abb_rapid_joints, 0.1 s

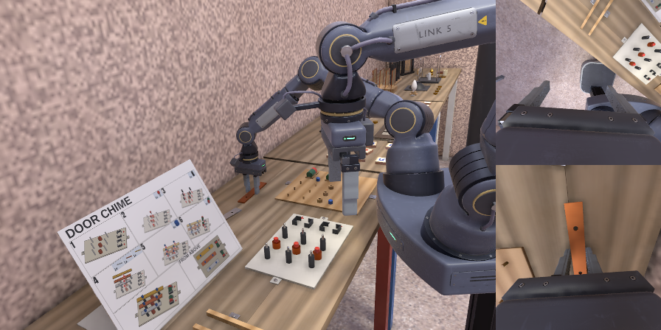R joints 36 57 13 68 -38 52 -68, 533 -451 4, -1 0 -100, 87 -48 -1, 28. L joints -11 -4 -10 102 -21 83 3, 350 302 359, 0 0 -100, 0 -100 0, 110. Torso joints 584. Base. Camera 464 883 651, 5 -92 -38, -100 -2 -9
T_ROB_R: MoveAbsJ [36.0,57.2,13.4,67.6,-37.6,52.0,-67.9], vmax, fine, tool0;
T_ROB_R: g_MoveTo 27.6;
T_ROB_L: MoveAbsJ [-10.6,-3.7,-10.1,101.7,-20.9,82.7,3.4], vmax, fine, tool0;
T_ROB_L: g_MoveTo 110.0;
Set_torso [583.9];
Set_base [0.0,0.0,0.0];

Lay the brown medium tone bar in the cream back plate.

T_ROB_R: MoveAbsJ [35.9,56.2,13.6,68.2,-37.4,52.4,-67.9], vmax, fine, tool0;
T_ROB_R: g_MoveTo 0.0;
